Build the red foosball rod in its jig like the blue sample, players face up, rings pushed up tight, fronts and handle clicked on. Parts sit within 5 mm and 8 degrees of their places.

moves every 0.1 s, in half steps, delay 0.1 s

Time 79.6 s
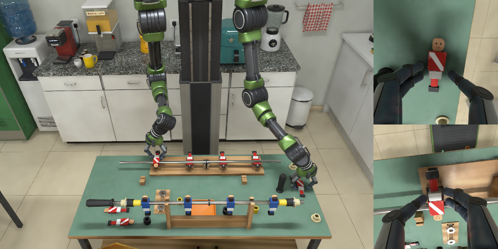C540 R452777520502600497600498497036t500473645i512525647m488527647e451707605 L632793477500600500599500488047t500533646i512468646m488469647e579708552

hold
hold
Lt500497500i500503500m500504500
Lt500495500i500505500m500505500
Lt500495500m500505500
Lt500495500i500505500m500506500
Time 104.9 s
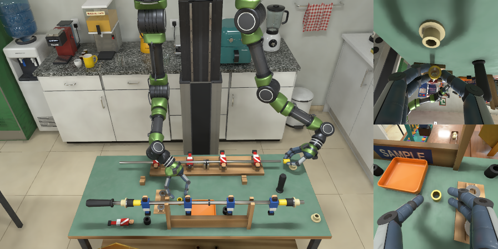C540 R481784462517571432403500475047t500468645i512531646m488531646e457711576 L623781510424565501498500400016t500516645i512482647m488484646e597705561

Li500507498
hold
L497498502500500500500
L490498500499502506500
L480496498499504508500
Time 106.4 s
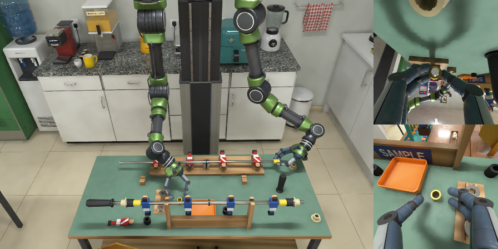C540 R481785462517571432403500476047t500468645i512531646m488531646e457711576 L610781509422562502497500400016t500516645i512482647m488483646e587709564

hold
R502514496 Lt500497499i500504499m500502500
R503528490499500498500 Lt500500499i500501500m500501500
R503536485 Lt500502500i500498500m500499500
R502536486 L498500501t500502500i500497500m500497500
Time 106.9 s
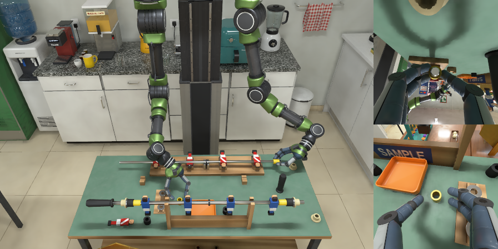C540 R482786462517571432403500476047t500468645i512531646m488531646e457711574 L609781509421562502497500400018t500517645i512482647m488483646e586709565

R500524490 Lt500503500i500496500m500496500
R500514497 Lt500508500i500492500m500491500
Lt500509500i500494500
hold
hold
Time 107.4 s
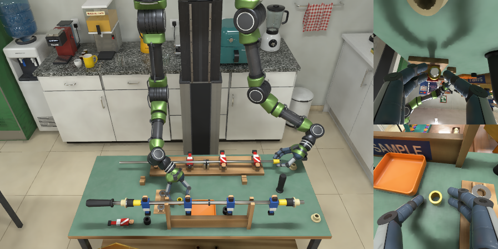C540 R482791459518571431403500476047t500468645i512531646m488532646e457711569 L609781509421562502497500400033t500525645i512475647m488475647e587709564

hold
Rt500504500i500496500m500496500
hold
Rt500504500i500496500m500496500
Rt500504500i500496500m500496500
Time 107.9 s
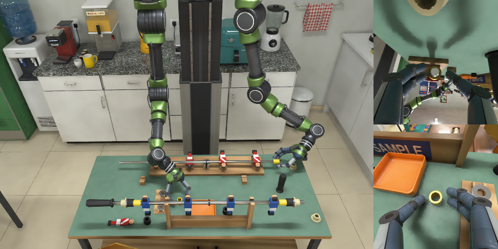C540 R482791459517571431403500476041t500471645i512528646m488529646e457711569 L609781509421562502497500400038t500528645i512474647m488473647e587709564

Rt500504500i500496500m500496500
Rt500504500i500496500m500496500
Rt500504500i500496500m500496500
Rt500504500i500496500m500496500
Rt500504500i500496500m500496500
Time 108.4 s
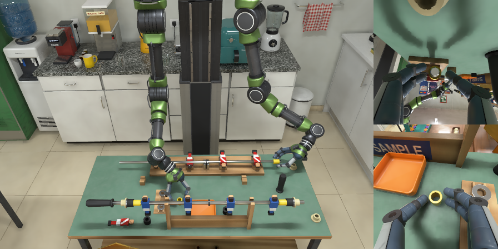C540 R482791459517571431403500476030t500477645i512523646m488525646e457711569 L609781509421562502497500400038t500528645i512474647m488473647e587709564

Rt500504500i500496500m500496500
Rt500504500i500496500m500496500
Rt500504500i500496500m500496500
Rt500504500i500496500m500496500
Rt500499500i500501500m500496500
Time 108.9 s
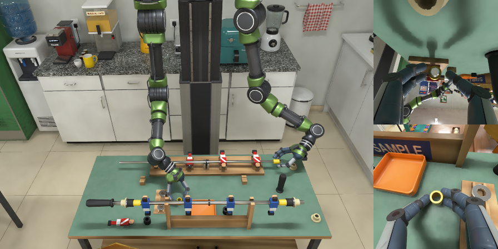C540 R482791459517571431403500476020t500482645i512518646m488520646e457711569 L609781509421562502497500400038t500528645i512474647m488473647e587709564

Rm500496500 L504490502
Rt500503499i500498499m500499499 L514476502
R498492504t500508498i500494499m500497499 L516458498
R497480505t500512496i500491498m500494498 L508444491
R480466513502506496500t500509497i500493498 L482440481489512493500
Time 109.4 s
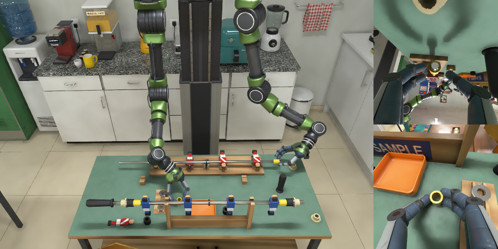C540 R482791460518571431403500476018t500483645i512517646m488519646e457711570 L612777509422562502497500400038t500528645i512473647m488473647e587709565

R456458525510514490500t500506498i500494498m500494498 L448444467470530481500
R428454538522526480500 L416454452452546472500
R411454545536538469500 L393464442442554465500
R397456550547548460500i500493498 L382476435439556464500
R390456551551552455500t500508497i500492497m500493498 L380488432440556466500
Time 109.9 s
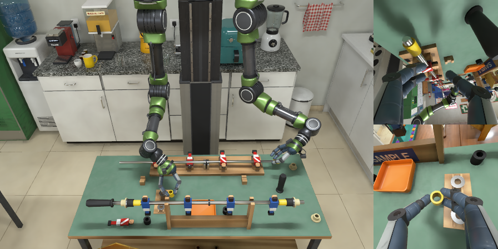C540 R471783466517578439401515492017t500484645i512517646m488519646e457711577 L599768500434575503470478407038t500528645i512473647m488473647e577711568

R384458553551552455500t500509497m500492498 L379496427441556467500
R382460554549552456500 L381504426442554469500
R379462557549550459500 L382512425442554469500
R379466557549548459500 L385516422441556470500
R378470558547546460500 L388522420440558469500
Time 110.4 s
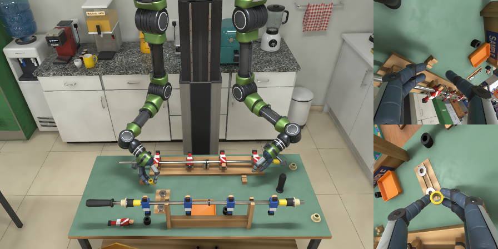C540 R447775477526589462416540537016t500484645i512517646m488518646e457711579 L575768484454588492430458442038t500528645i512473647m488473647e570711572

R376474559547544460500 L392528417438560470500
R376480562547544460500 L397532418437560468500
R377484564547544460500 L404534417434562468500
R377492566547544460500 L413534421434562468500
R379500570550544460500 L423536425434562468500
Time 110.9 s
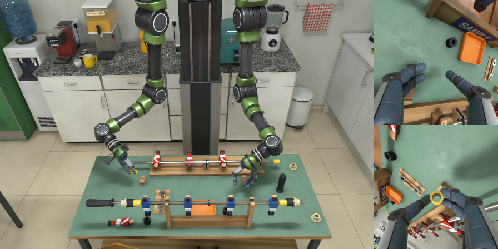C540 R422770490543588482446542573016t500484645i512517646m488518646e451711572 L554775466467589469407464496038t500528645i512473647m488473647e570711567

R382510573552544459500 L433536431434562468500
R387520576553546458500 L443534438434562468500
R395532577555546457500 L454532445443554473500
R408544577558548454500 L463532453461538483500
R433548570552540462500 L476528466478520492500
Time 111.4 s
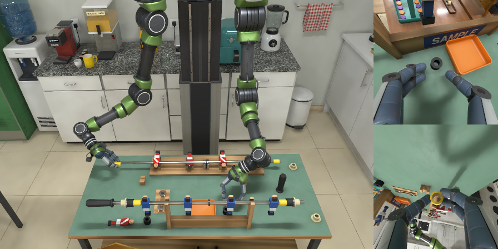C540 R399774505566575495484520597016t500484645i512517646m488518646e433707564 L541782452467577445411495546038t500528645i512473647m488473647e569709556

R463546560536528474500
R488534543520514487500 L497506492
R500520526
L503500500500500500500
Rt500505498i500494498m500495498
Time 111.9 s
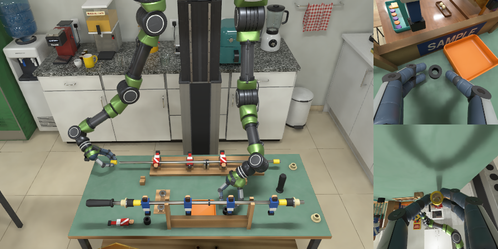C540 R392782514576565498502501600016t500484645i512517646m488518646e419702562 L538785448466574442414500551038t500528645i512473647m488473647e569708550

R501498502500500503500 L501498502
hold
hold
R503498500
hold
hold
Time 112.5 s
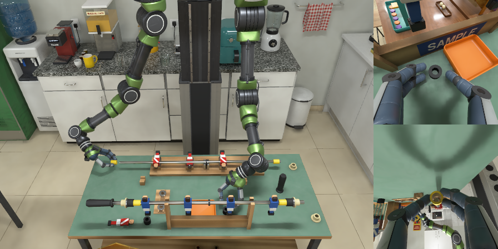C540 R392782514576565498502501600017t500483645i512516646m488518646e420702562 L538785448466574443414500551038t500528645i512473647m488473647e569708550

L504500502
R503498500 L506500501
hold
L504500502
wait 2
R513496500502498499500
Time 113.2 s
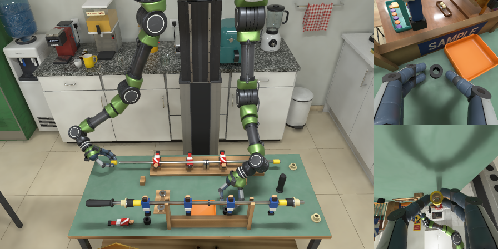C540 R392782514576565498502501600017t500483645i512516646m488518646e420702562 L539785448466574443414500551038t500528645i512473647m488473647e569708550

R523496497
R528496496502496499500
R529498498
R534498498
R544500501
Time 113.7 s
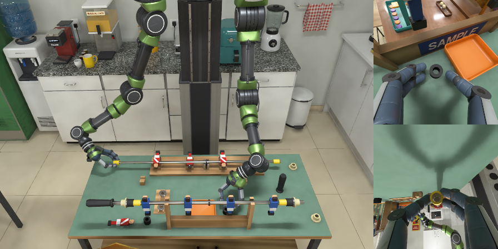C540 R397781513576565500500500600017t500483645i512516646m488518646e423704563 L539785448466574443414500551038t500528645i512473647m488473647e569708550

R551498500
R554498501
R541498501
R524498501
hold
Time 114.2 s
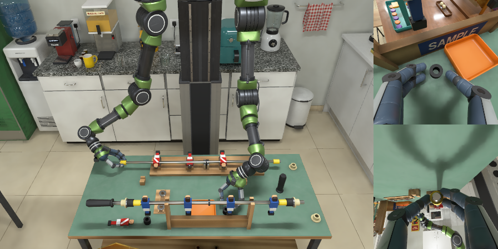C540 R406781513576565500500500600017t500484645i512516646m488518646e432707566 L539785448466574443414500551038t500528645i512473647m488473647e569708550

hold
hold
hold
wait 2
R501498504
hold
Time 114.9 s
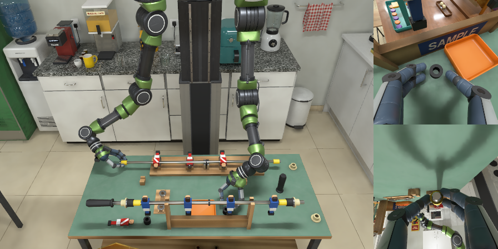C540 R406782513576565500500500600017t500484645i512516646m488518646e433708566 L539785448466574443414500551038t500528645i512473647m488473647e569708550

hold
hold
Rt500504499i500495498m500496499 L498512497t500505500i500495500m500496500
Rt500501500i500498500m500499500 L495526494m500495500
Rt500499500i500501500m500501500 L493536491500502500500
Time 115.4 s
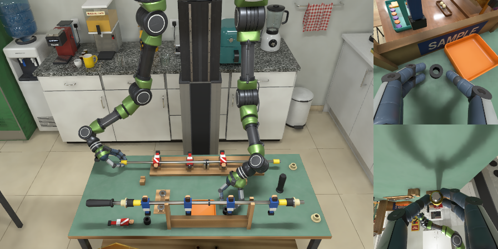C540 R406781513576565500500500600017t500483645i512516646m488518646e433708566 L539786448466574443414500551042t500530645i512471647m488471647e569708549

Rt500498500i500502500m500502500 L492536493
Rt500497500i500504500m500504500 L495524494
Rt500496500i500505500m500505500
Rt500492500i500508500m500506500
hold
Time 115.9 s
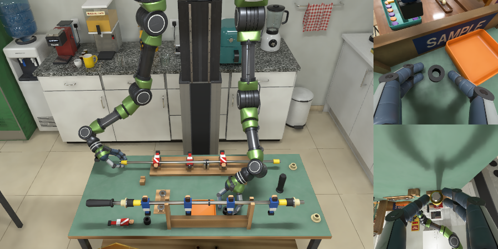C540 R406781513576565500500500600026t500479645i512521646m488523646e433708566 L537792446465574443414500552047t500533645i512469647m488469646e569705543

Rt500495500m500503500
Ri500502500
Lt500496500i500506499m500505500
Rt500499500
Lt500496500i500505500
Lt500496500i500504500m500505500
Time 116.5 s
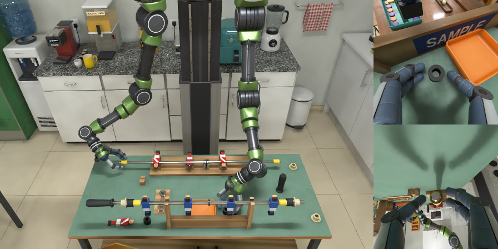C540 R406782513576565500500500600037t500472645i512526646m488527646e433708566 L537792446466574443414500552042t500530645i512472646m488470646e569705543

Lt500496500i500504500m500505500
Lt500496500i500505500
Lt500496500i500504500m500505500
Lt500496500i500504500m500505500
Lt500496500i500504500m500505500
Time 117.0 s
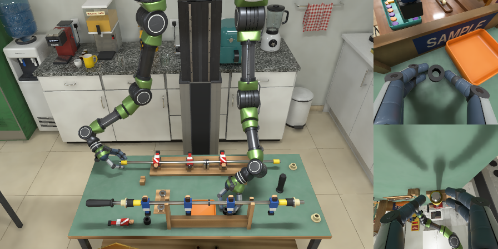C540 R406781513576565500500500600038t500472645i512527646m488527646e433708566 L537792446466574443414500552031t500525645i512478646m488474647e569705543

Lt500501500i500499500m500505500
R496490501 Li500499500m500505500
R486476501 Lm500505500
R479458496498500501500 L501494504m500505500
R479442483495498504500 L503480508m500506500
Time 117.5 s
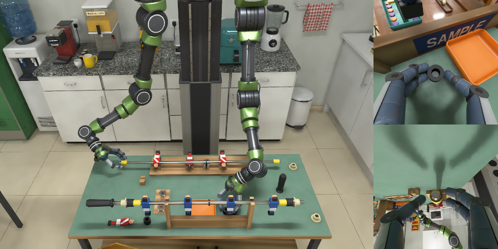C540 R405780513576565500500500600038t500472645i512527646m488527646e433707566 L537791446466574443414500552029t500525645i512478647m488478647e569705543

R491438459484488515500 L511466514509488508500i500501500m500501500
R510446429466474532500 L525456526525472521500t500495499i500504499m500503499
R529462401452462548500 L543454542542456533500t500490497i500507498m500505497
R541478381441456557500 L565454556553446542500t500489497i500508498m500508497
R549492372439456561500 L584458568559442545500i500507498
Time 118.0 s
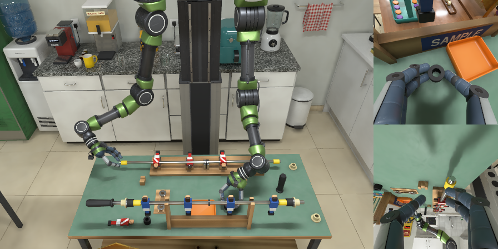C540 R404770503565576498487514598038t500472645i512527646m488527646e437708565 L540786449466578447409487540026t500523645i512480646m488481647e569708550

R552502372435458564500 L599458574559444545500i500508498m500509497
R554512371437462565500 L609462577556448542500
R553520374436464568500 L615464578554452539500
R551528374438466569500 L619468577552454538500
R549534375439466571500 L621470576552458533500
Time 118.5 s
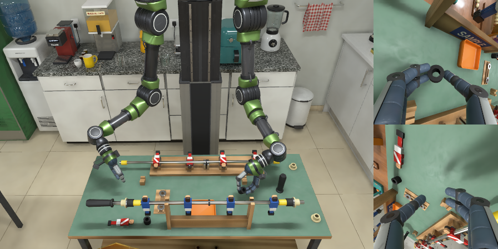C540 R413771476530592475447538576038t500472645i512527646m488527646e445710565 L560777465457584466413452491025t500522645i512481646m488481646e572710562

R546538374441468574500 L621474573550460532500
R542542375443468576500 L624478573551462529500
R536542380445470576500 L625482572551462529500
R527542392450470575500 L627488573552462528500
R519538414456474567500 L627494573554462526500
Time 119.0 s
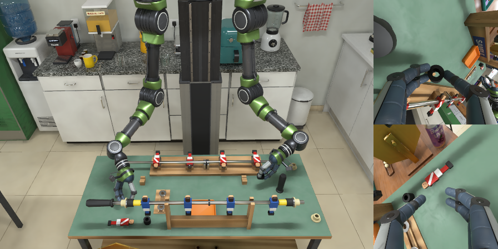C540 R422779448494580441414526545038t500472645i512527646m488527646e448709561 L585772480445582482435445448025t500522645i512481646m488481646e576710564

R510530439465478556500 L625500575555462525500
R504520463475486540500 L623508576558460525500
R502512483487492523500 L622518580562456527500
R499504496 L612528580568452528500
L599538577572450527500
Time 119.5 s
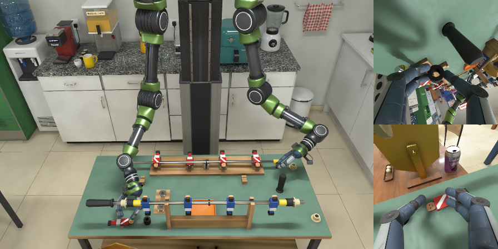C540 R424784435477558422404501528038t500472645i512527646m488527646e447707552 L610772496432573495465462414025t500522645i512481646m488481646e588708561

L572542568564454523500
L538542554548466516500
L511534537532478508500
hold
Lt500493498i500506498m500508498
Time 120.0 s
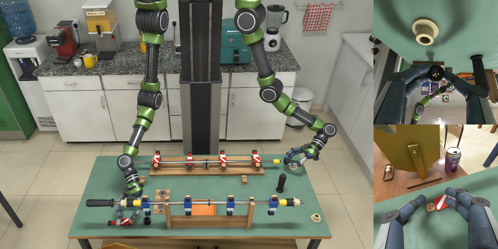C540 R424785435477558422404500528038t500472645i512527646m488527646e447707552 L623780509421562501496497400025t500522645i512481646m488481646e600704559

Lt500494499i500505498m500506498
L500500503
hold
hold
hold
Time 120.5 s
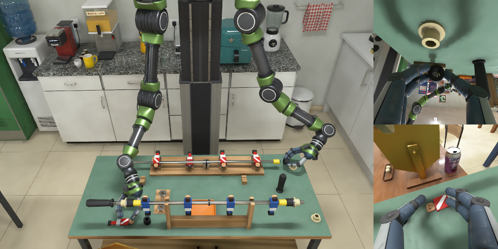C540 R424785435477558422404500528038t500472645i512527646m488527646e447707552 L623781510421562502498500400025t500523645i512481646m488481646e600704560

L498498501
R496498501 L496498501
hold
L497498502
R498500501
hold
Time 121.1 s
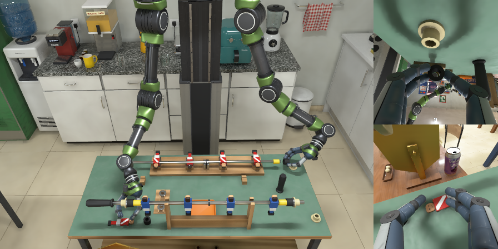C540 R424785435477558422404500528038t500472645i512527646m488527646e447707552 L623781510421562502498500400025t500523645i512481646m488481646e600704560

hold
L495498504500506490500
L490496503500510480500
L482494504500510480500
L474494503
L470496504498502494500
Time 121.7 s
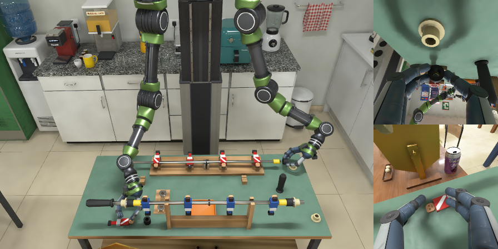C540 R424785434477558422404500528038t500472645i512527646m488527646e446707552 L621781510427568505493500400025t500523645i512481646m488481646e595706561

L464498503499500498500
L451498503
L442500505
L452500504
hold
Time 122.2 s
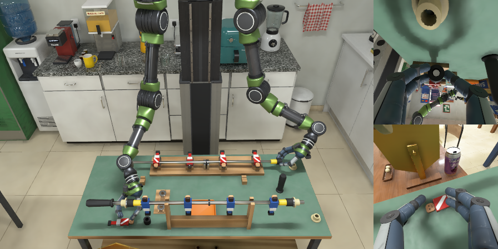C540 R424785434477558422404500528038t500472645i512527646m488527646e446707552 L612781510428570505493500400025t500523645i512481646m488481646e586709565

hold
hold
L498498501
hold
hold
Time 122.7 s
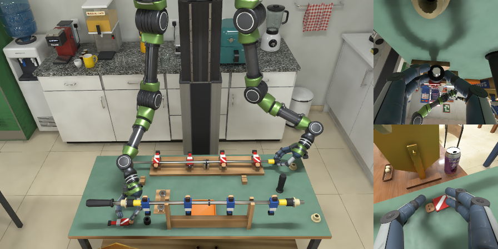C540 R424785434477558422404500528038t500472645i512527646m488527646e446707552 L610781510428569505493500400025t500523645i512481646m488481646e583710566

R495508491499500498500 Lt500497499i500502499m500503499
R492518481497498500500t500504499i500497499m500497499 Lt500501500i500501500m500501500
R492522481t500503500i500497500m500497500 Lt500502500i500499500m500499500
R495522491t500502500i500499500m500499500 Lt500503500i500497500m500497500
R499514511t500505499i500496499m500496499 Lt500503500i500496500m500496500
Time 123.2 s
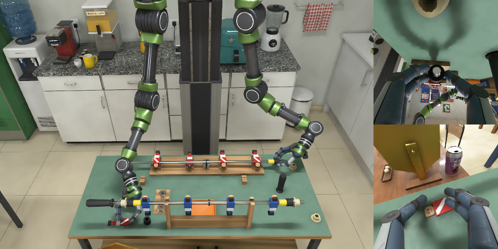C540 R423788432478557421404500527033t500475645i512524646m488525646e444705546 L610781510428569505493500400028t500525645i512480646m488480647e583710566

R502506529t500501500i500499500m500499500 Lt500507500i500491500m500490500
R505504545t500504500i500497500m500497500 Lt500505500
R504502553t500507498i500494499m500495499 Li500494500
R502504554t500509498i500493499m500493499
R502504554t500497501i500502501m500503501
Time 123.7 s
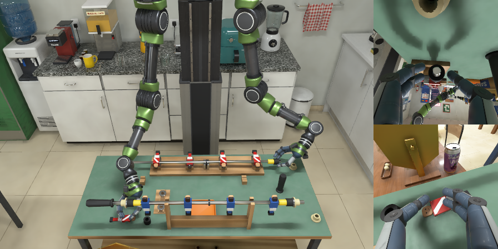C540 R423789438478557421404500527022t500481644i512520645m488520645e445707550 L610781510428569505493500400044t500531645i512471646m488470647e583710566

R502502552m500506502 Li500499500
R504502548t500493502m500508503
R503502536m500507503
R502504522
Rm500505501
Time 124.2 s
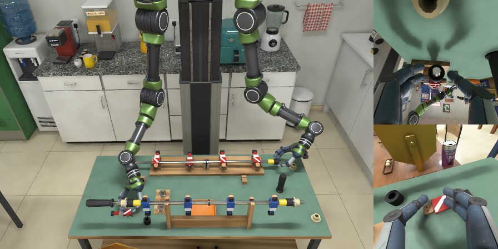C540 R424788446478556421404500527029t500476645i512523647m488523647e449709560 L610781510428569505493500400045t500532645i512470646m488470647e583710566

hold
hold
hold
R499490508t500496500i500504500m500508501 L510484503
R500474513502504496500t500491500i500509500m500514500 L518468501
R498466514510516487500m500514500 L515448493499504498500
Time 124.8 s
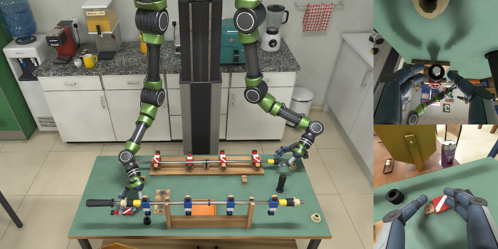C540 R424788447478557421404500527035t500474645i512525647m488527647e449710561 L611780510428569505493500400045t500532645i512470646m488470647e583710566

R498466514517532476500m500504499 L500436484498510494500
R496472514524544469500m500498500 L466428466495518491500
R491478512524550466500m500496500 L432426452494526487500
R487482510526550465500m500497500 L406428439494530487500
R485484507526550465500 L394430433493528488500
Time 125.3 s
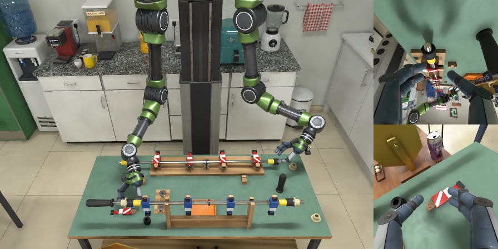C540 R423783450471571436415511551048t500467645i512532647m488533647e453711568 L606767504434574511482499402045t500532645i512470646m488470647e580710567

R482486506527550466500 L390434431493526488500
R482488506527550466500 L388438433493524491500
R482488506527552463500 L388440433493524491500
R481492505527554463500 L388442433493524491500
R480496503530556461500 L387442431494524489500
